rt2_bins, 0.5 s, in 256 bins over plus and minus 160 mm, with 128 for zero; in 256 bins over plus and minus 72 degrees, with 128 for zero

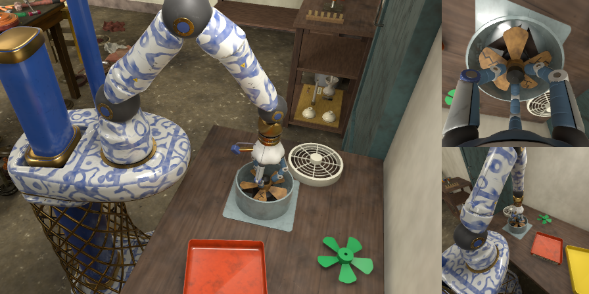R 459 3 94, 1 0 -100, 39 92 1, 37, tips 0 -27 146, 23 13 146, -23 13 146. Base. Camera 404 -755 879, -8 74 -66, 99 10 0

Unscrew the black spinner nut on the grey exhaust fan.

0 128 128 128 128 129 23 189 128 128 128 128 128 128 128 128 128 128 128 128
